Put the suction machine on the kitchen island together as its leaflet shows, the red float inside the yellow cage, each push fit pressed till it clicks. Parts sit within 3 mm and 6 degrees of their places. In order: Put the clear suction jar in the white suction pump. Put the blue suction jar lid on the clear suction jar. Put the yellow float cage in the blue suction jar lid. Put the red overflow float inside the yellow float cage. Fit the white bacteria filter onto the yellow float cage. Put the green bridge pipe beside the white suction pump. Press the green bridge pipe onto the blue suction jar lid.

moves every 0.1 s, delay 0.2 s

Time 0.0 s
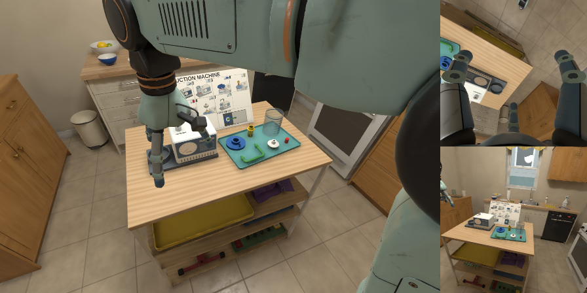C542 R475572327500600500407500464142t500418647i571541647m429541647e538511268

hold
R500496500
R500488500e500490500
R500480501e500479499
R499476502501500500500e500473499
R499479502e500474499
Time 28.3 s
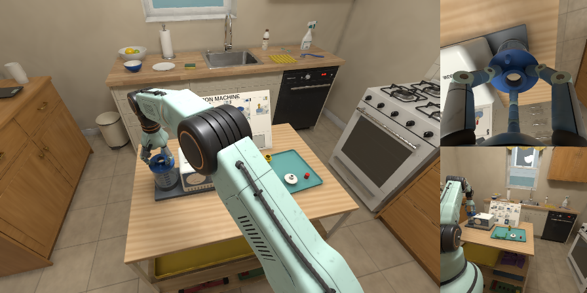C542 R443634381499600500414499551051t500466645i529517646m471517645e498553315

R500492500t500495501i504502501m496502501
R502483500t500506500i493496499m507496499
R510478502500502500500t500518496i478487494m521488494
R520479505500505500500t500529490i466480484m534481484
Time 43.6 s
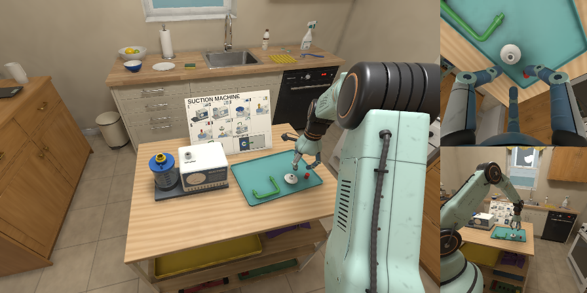C542 R585646386500600500580500560044t500470646i526515647m474515646e563536318

R514518504
R505511502
hold
hold
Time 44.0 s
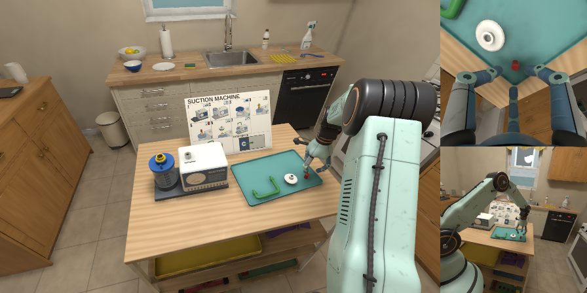C542 R597655389499600499581501559044t500470646i526515647m474515646e570544323

hold
R500500500
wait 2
R500507501
R500514501
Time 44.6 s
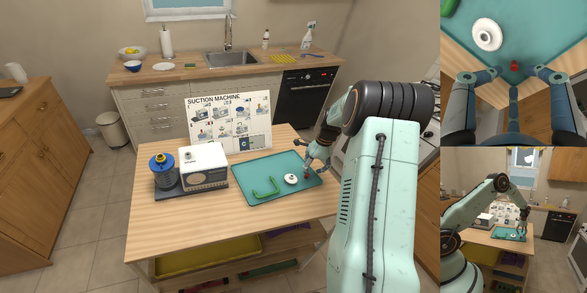C542 R598656390500600500581500559044t500470646i526515647m474515646e570544324

R500517501
R500517501
R500516500
R500511500
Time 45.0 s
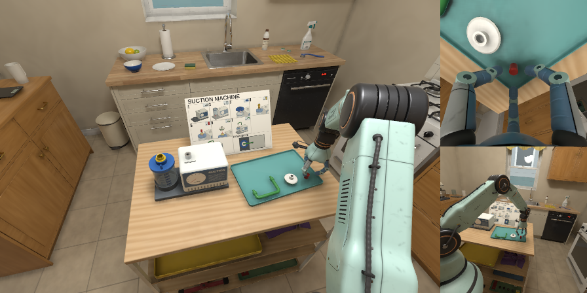C542 R598660390500600500581500559044t500470646i526515647m474515646e571547325

R500506499
R500502500
hold
hold
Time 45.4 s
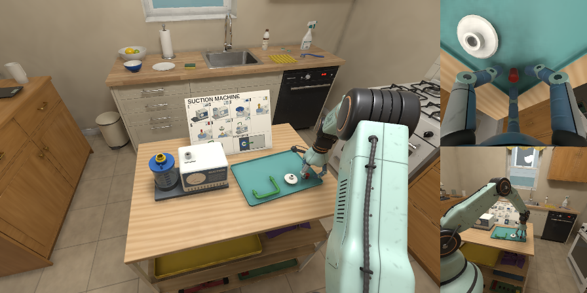C542 R598666390500600500581500559044t500470646i526515647m474515646e572550327

Rt500506500i495497500m505498500
Rt500512500i490494500m510495500
Rt500512500i489494500m510494500
Rt500512500i489494500m510494500
Ri490494500m510494500
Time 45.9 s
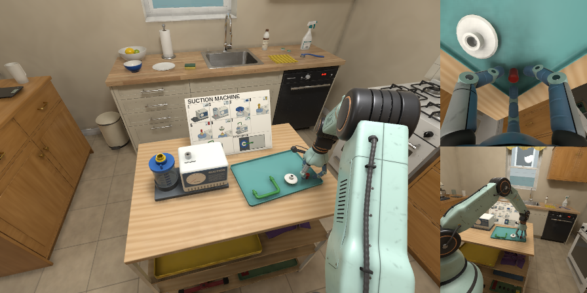C542 R598666390500600500581500559035t500475647i523513647m477513647e572550327

Rt500504499i495497498m505497498
Rt500507496i490494494m510494494
Rt500512493i484491489m515492490
Rt500513493m515492491
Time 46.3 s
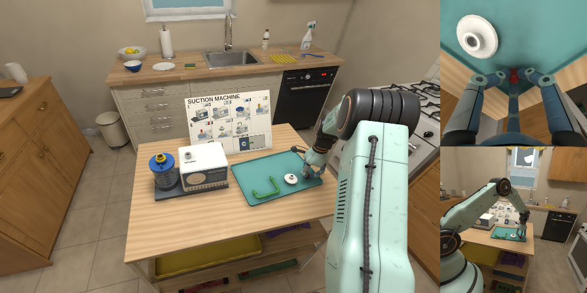C542 R598666390500600500581500559015t500485647i514508648m486508648e572550327

Rt500512494
Ri485492491
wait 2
R499490500
R496479500
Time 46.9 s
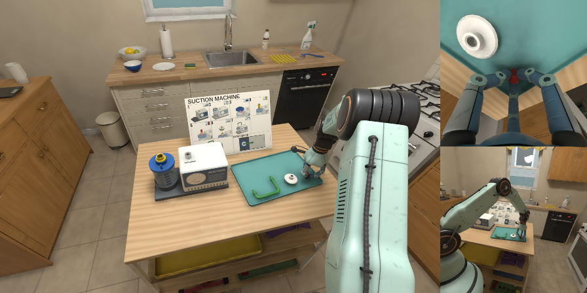C542 R598666390500600500581500559013t500486646i513507646m487507646e572550327

R487469499500501500500
R476463499
R466464498
R458469498499501500500
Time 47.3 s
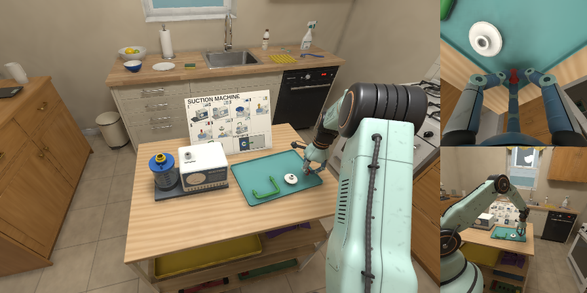C542 R595658390500600500581500558013t500486646i513507646m487507646e569545324

R453473497
R452476497500501500500
R451479497500502501500
R451481497
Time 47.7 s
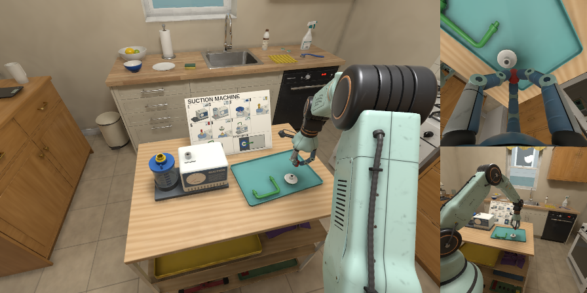C542 R578643389500600500582500557013t500486646i513507646m487507646e559535318

R449482498
R449483498500501500500
R449484497499502500500
R448485497
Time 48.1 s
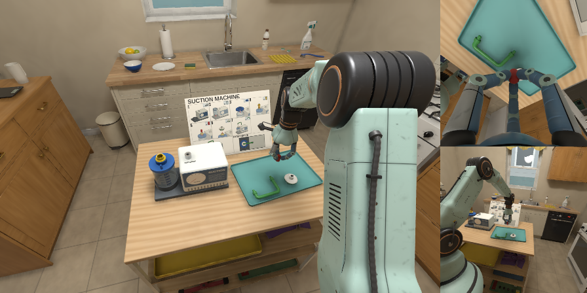C542 R559635388500600500583500556013t500486646i513507646m487507646e549529312

R448486497500501501500
R448486497500501501500
R449487497500502501500
R448488497
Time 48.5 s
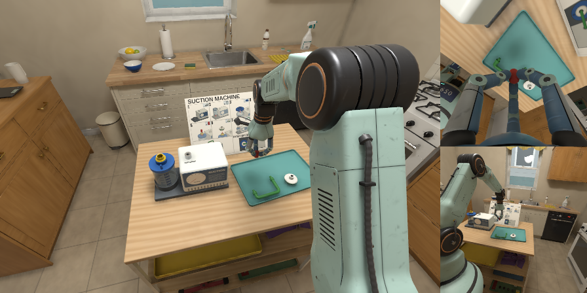C542 R533628386500600500584500554013t500486646i513507646m487507646e540527309

R447488497500501500500
R447489497500501500500
R448490497500502501500
R448490497
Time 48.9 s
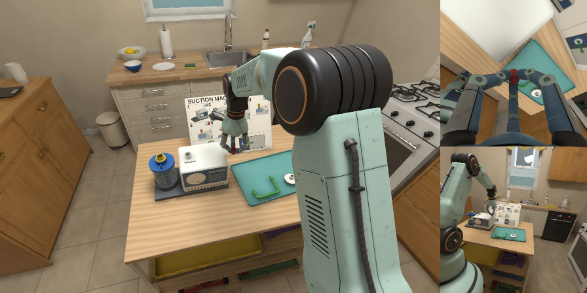C542 R513623385500600500585500552013t500486646i513507646m487507646e532527307

R447491497500501501500
R447492497
R446492497500501500500
R447494497
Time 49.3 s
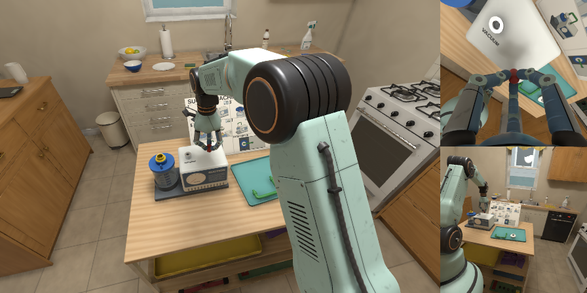C542 R487618383500600500587500550013t500486646i513507646m487507646e522530308

R447496497500501501500
R447497497
R449500497500501501500
R455504498
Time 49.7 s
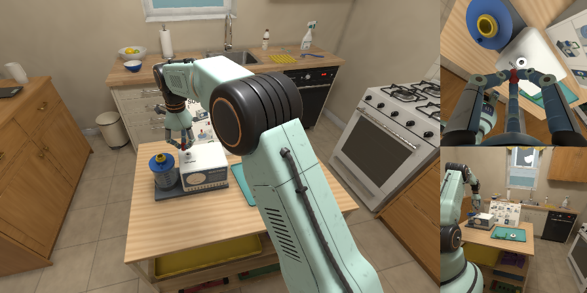C542 R463615382501600500587499549013t500486646i513507646m487507646e511538311

R469509499500501501500
R483512499i485493491m514491491
R493508499
R499503500500500500500
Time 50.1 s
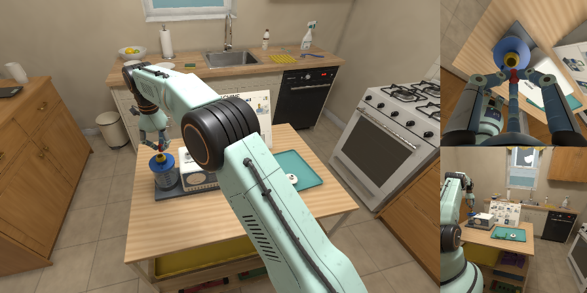C542 R445616381500600500588500547013t500486646i513507646m487507646e500550314

hold
hold
R500499500
hold
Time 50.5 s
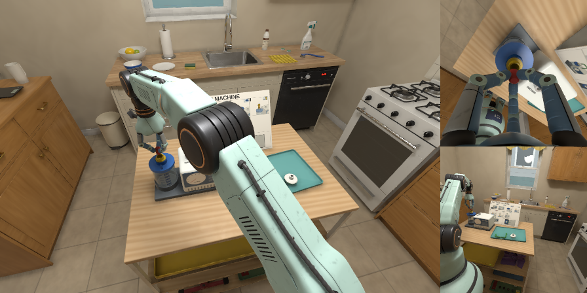C542 R443618380500600500588500547013t500486646i513507646m487507646e498551314

hold
hold
R500505501500500499500
R499509502500500498500
R499510502
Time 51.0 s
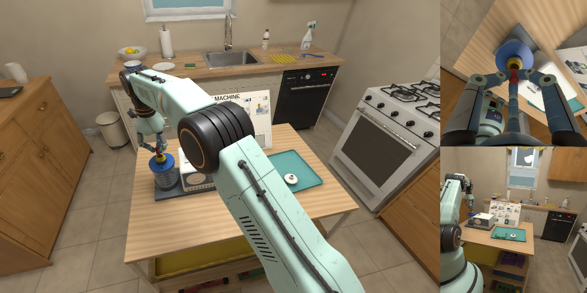C542 R443618380500600500588500547013t500486646i513507646m487507646e498551314

R500510501500500499500
R501510500
R500510500
R500506500
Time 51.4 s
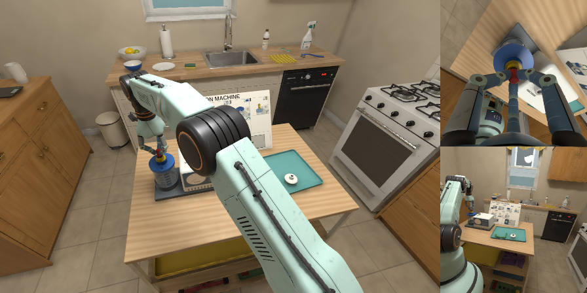C542 R443622381502600500588498547013t500486646i513507646m487507646e497554315

hold
hold
Rt500509496i489494494m511494494
Rt500503498i496498498m504498498
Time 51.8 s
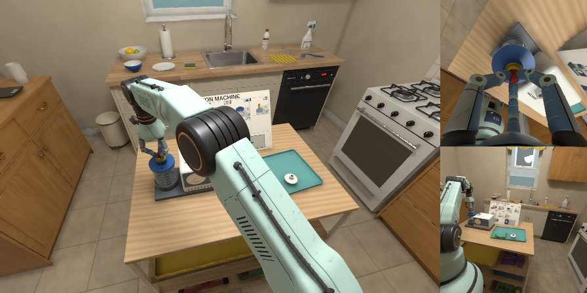C542 R443625381502600500588498547013t500486646i513507646m487507646e497554315

Rt500499500i501501500m499500500
Rt500497500i503502500m497501500
Rt500495500i504502500m496502500
Rt500485500i512507500m488507500
Rm490507500
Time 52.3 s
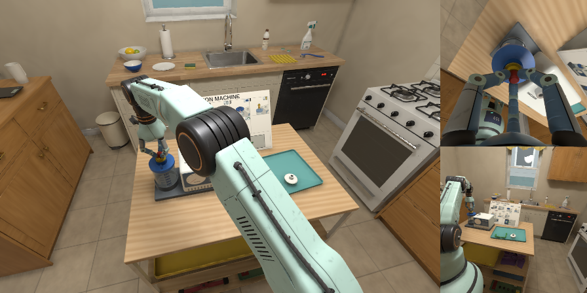C542 R443625381502600500588498547017t500484646i515508646m485508646e497554315

Rt500491500i508505500
hold
Rt500500501m499501501
hold
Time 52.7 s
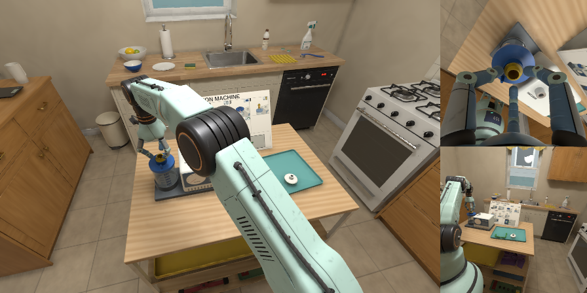C542 R443625381502600500588498547040t500471646i524514646m476514646e497554315

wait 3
R501491500
R504483500
R515482500500501500500
R528487501
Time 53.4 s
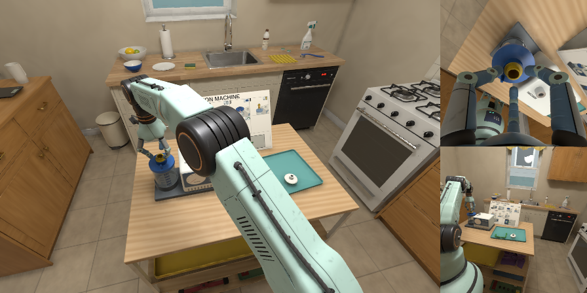C542 R443624381502600500588498547044t500470647i526515646m474515647e497554315

R541492501500502500500
R550498501500503500500
R554503501500503500500
R555505501500502500500
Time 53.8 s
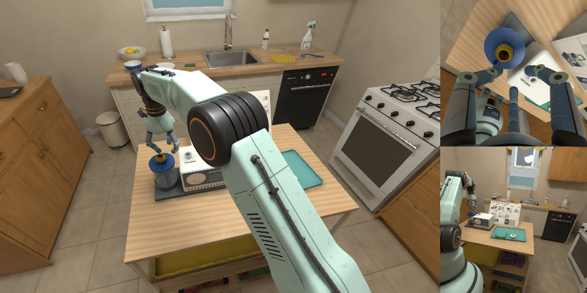C542 R454618381502600500589498546044t500470647i526515646m474515647e505544313

R554507501500503500500
R554508501499503500500
R553509501499503500500
R553510501500503499500
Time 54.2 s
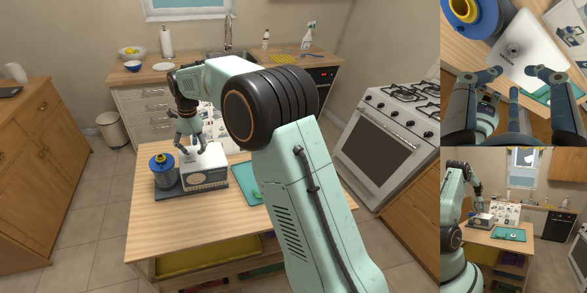C542 R478620382501600500591499542044t500470647i526515646m474515647e518533309

R553510501500503499500
R553511501500503500500
R553512502500503500500
R554512502500504500500
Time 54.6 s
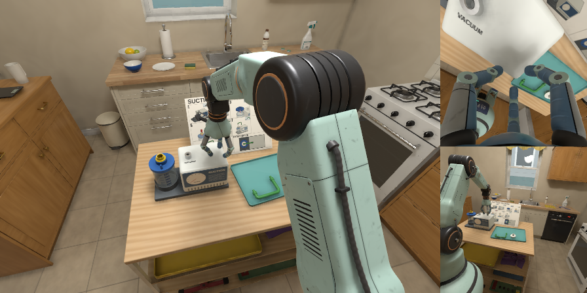C542 R499624382501600500592499538044t500470647i526515646m474515647e528528308

R554513501500504500500
R554513501500503499500
R552514501500503499500
R552515501500503500500
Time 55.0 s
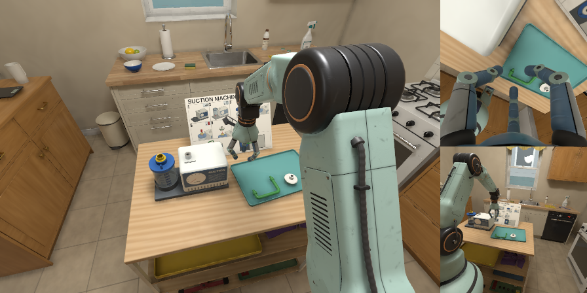C542 R522629383500600499594500533044t500470647i526515646m474515647e537527308

R552515501500503500500
R552516501501503499500
R551518501501503499500
R551520501500503500500
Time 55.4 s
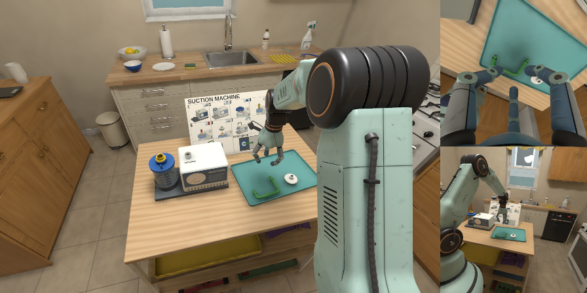C542 R548636384499600499596501528044t500470647i526515646m474515647e546528311

R548522501
R541523501500502499500
R528522500
R514519500
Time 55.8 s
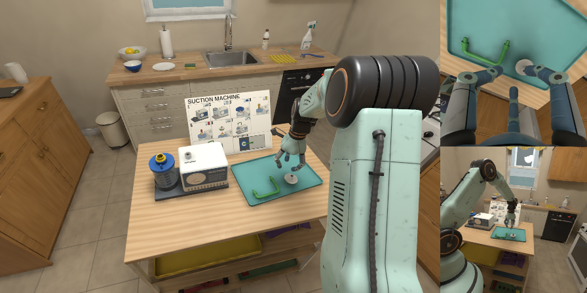C542 R570645384499600499597501525044t500470647i526515646m474515647e556532315

R505511500
hold
hold
hold
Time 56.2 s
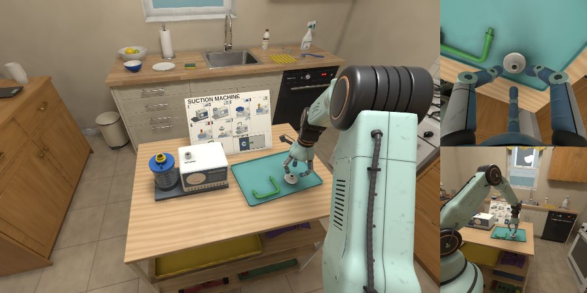C542 R578652384500600499597500523044t500471647i526515646m474515647e560537319

hold
R500506502
R500513503
R500518502
R500518500
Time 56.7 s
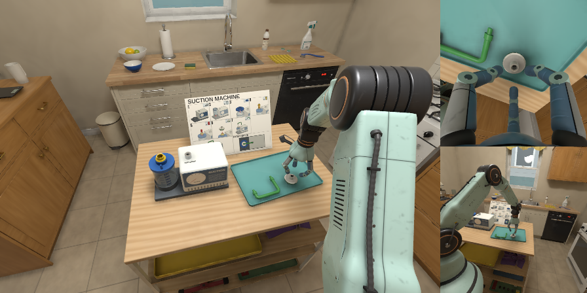C542 R578654385500600500597500523044t500471647i526515646m474515647e560537320

R500515500
R500512500
R500506500
R500502500
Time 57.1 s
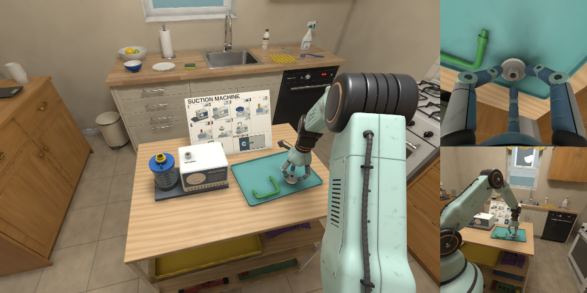C542 R578660385500600500597500523044t500471647i526515646m474515647e561541323

hold
hold
Rt500513500i491494501m511493500
hold
Rt500513499i490494500m511493499
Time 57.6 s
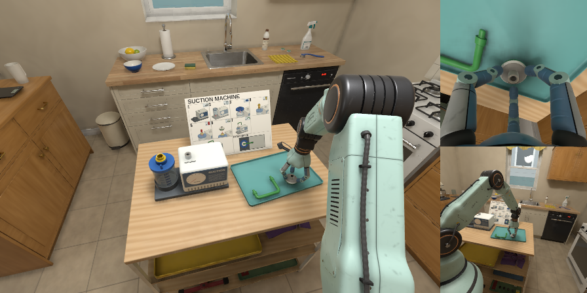C542 R578663385500600500597500523044t500471647i526515646m474515647e561542324

Ri488494499m511494499
Rt500506500i494497500m505497500
Rt500500501i495497500m500500499
Rt500506497i493496496m508496495
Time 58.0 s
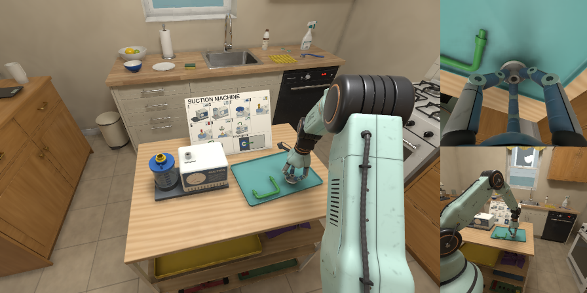C542 R578663385500600500597500523019t500484647i517509647m484509647e561542324

Rt500512493i485492490m516491490
Rm517491490
Rm516491491
hold
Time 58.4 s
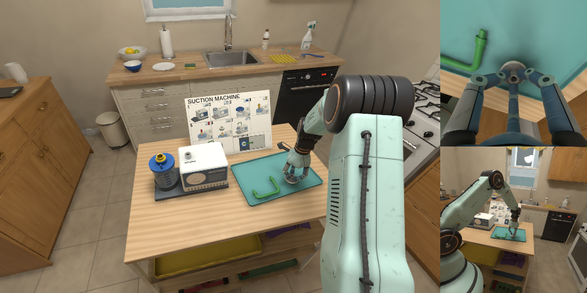C542 R578663385500600500597500523014t500486646i513507647m486508646e561542324

hold
R498490500500501500500
R494479500
R482470500500502500500
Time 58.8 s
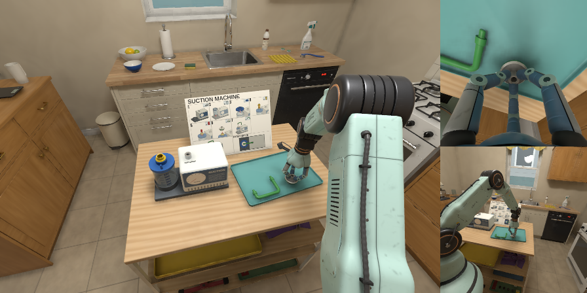C542 R578663385500600500597500523013t500486646i513507646m486508646e561542324

R470466499500504500500
R461465499500505500500
R456467499500505501500t500512494i486493492m517490490
R453471498499505501500t500513493i484492491m519488489
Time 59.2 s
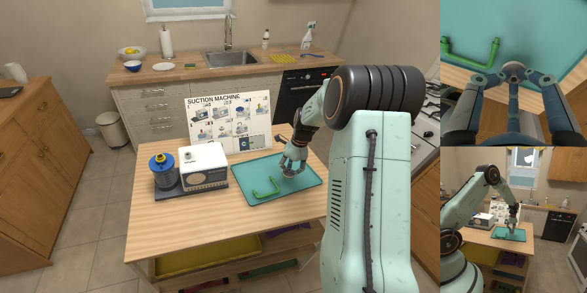C542 R573653385500600500598500521013t500486646i513507646m486508646e556535318

R452473498499505500500t500515492i482491489m521487487
R451474499500506500500t500516491i481490488m522487486
R451476499500506501500t500514493i483491490m520488488
R451477499500506501500t500512493i485493491m518489489
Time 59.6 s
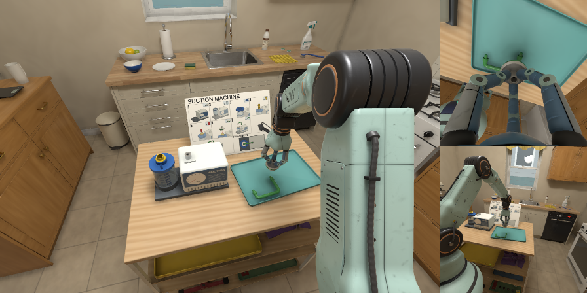C542 R553639384500600500599500513013t500486646i512507646m486508646e547528311

R450478499500506501500t500514493i483492490m520488488
R448479499500506501500t500512493i485493491m518489489
R448480499499506500500t499510495i487494493m516490491
R448482499499506500500t499512493i485493491m518489489
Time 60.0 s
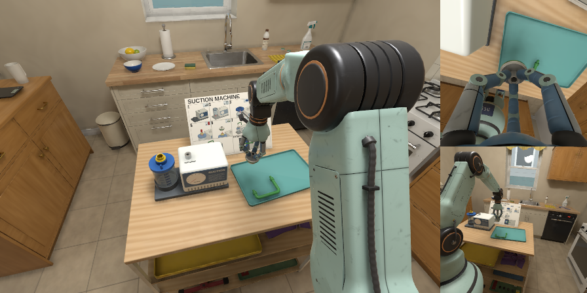C542 R529627383500600500600500503013t500487646i513507646m486508646e539525307

R448484499500506501500t499511494i486494492m517489490
R447484499500507501500t499511495i487494493m516490491
R447485498500506501500t499511494i486494492m517489490
R447487498500506501500
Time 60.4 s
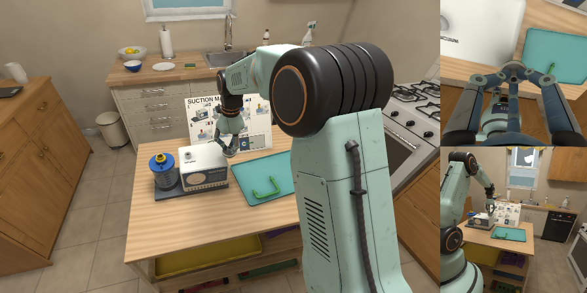C542 R506619383500600500600500493013t500486646i512507646m486508646e530526305

R446488498500506500500t499511494i487494493m516490490
R446490499500506500500t499512494i486494492m517490489
R446492499500505501500t499511495i487494493m516490490
R446494499500505501500t499512494i485493492m518489489
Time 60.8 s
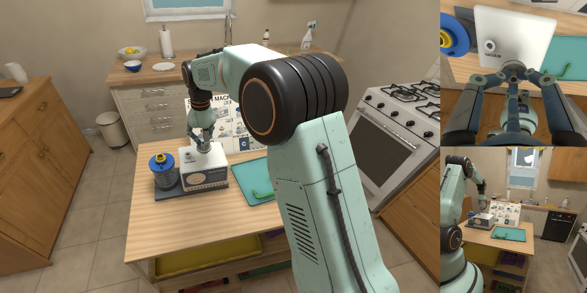C542 R482613382500600500599500484013t500486646i512507646m486507646e521530307

R446497499500505501500t499514492i483492490m520488487
R448502498500505500500t499516492i481491489m522487486
R454507498500504500500t499516492
R468512499t499515492
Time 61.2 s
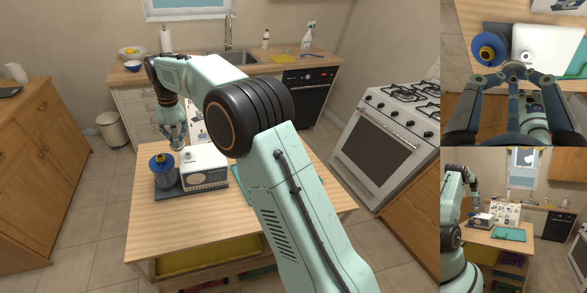C542 R461610381500600500597500477013t500486646i512507646m486507646e508540311

R483514500500501501500t499515492
R493510500t499513493i484493491m519489488
Rt499510495i487495494m516490491
R500500500t499510495
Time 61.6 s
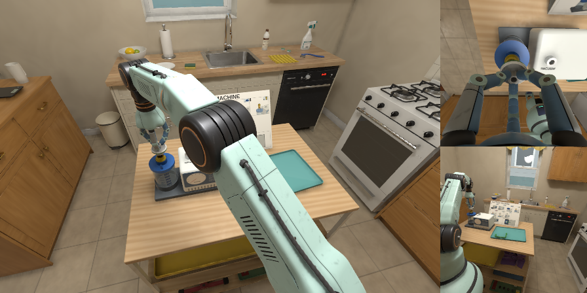C542 R444614381500600500596500472012t500487646i512507646m486507646e499551314

Rt499510495m516490490
Rt499510495i487494493m517490490
hold
hold
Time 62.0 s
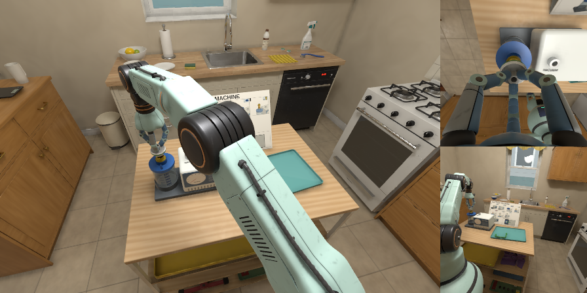C542 R443615381500600500596500472013t500486646i512508646m486508646e499551314

R500504501498500499500
R500508502497500499500
R500511502497500499500
R500510501
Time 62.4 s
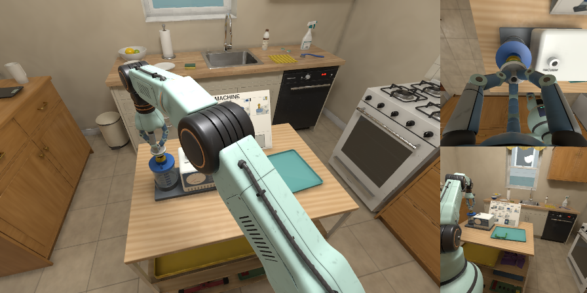C542 R443616381500600499596499472013t500486646i513508646m486508646e498553315

R500510501
R500511500
R500511500
R500510500
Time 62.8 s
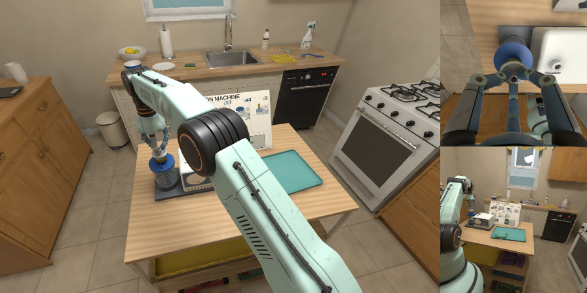C542 R443620381501600496596498472013t500486646i513508646m486508646e497556317

R500514500t499512494i486493492m519489488
R500517500t499514493i484492491m521488487
Rt500515492i481489488
hold
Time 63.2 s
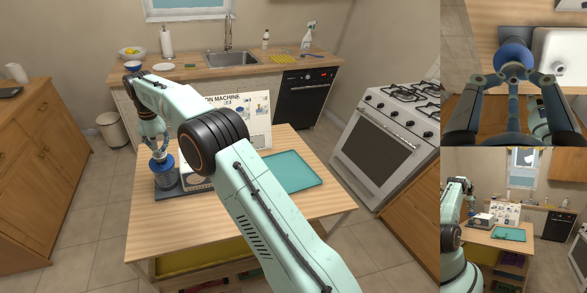C542 R443623382501600497596499472012t500486645i512507645m486507646e497556317

R500509501
R500504501
R500499501
R500495500
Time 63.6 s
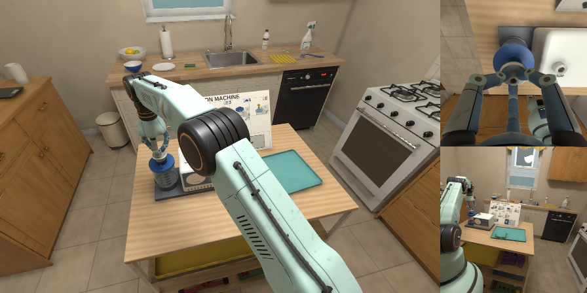C542 R443623382500600497596499472012t500486645i512506645m486507645e497556317

R500495500500500499500
Rt500514493i483491489m520489488
R500498500t500512494i485492491m518490490
Rt500512495i486493492m517491491
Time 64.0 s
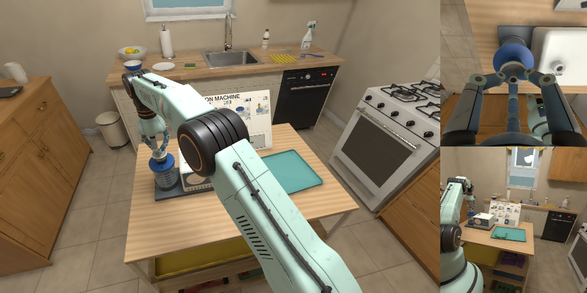C542 R443621381502600496596497471012t500486645i512506645m486507646e497556317

Rt500513493i484491490m519490489
Rt500515492i482490488m521488487
Rt500516492i480490488m522488486
hold
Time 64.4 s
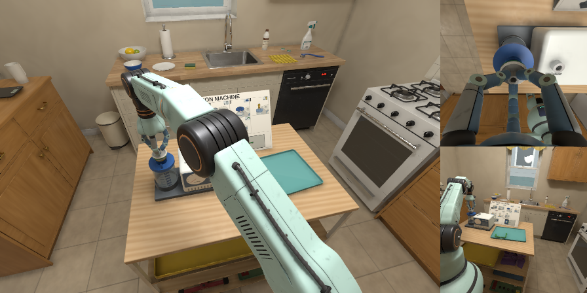C542 R443621381502600496596497472013t500486646i512506645m486507646e497557317

R501499500500501500500
R501499500500503500500
R500500500500504500500
R500502500
R500504500
